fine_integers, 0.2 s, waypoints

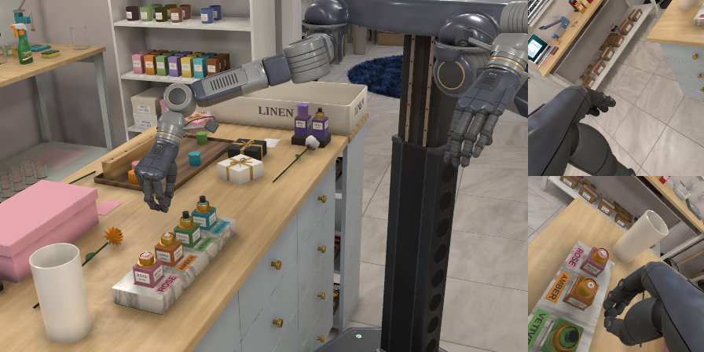R 663 -151 151, 1 0 -100, 93 36 1, 6, tips 14 35 124, 25 55 126, 6 56 125, -10 43 56, -22 42 51. L 356 401 349, 0 0 -100, -100 0 0, 96, tips 15 12 123, 21 -106 124, 4 -106 125, -13 -107 122, -28 -104 102. Base. Camera 1259 903 737, -59 -70 -40, -75 66 -3
66253,-15093,15058,17754,25830,119,553,1402,3502,12419,2475,5462,12582,642,5648,12495,-1008,4337,5551,-2180,4157,5073,35575,40116,34920,22188,-22198,-2,9600,1507,1202,12308,2107,-10567,12423,400,-10620,12530,-1251,-10690,12154,-2811,-10437,10222,0,0,0

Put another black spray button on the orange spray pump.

68395,-11157,14091,18003,25655,182,0,1638,4959,11930,2212,4548,12221,604,5059,12206,-1022,4368,5528,-2103,4075,5145,35594,40120,34933,22182,-22195,0,9600,1507,1202,12308,2107,-10566,12423,401,-10619,12530,-1251,-10690,12154,-2811,-10437,10222,3,1,2
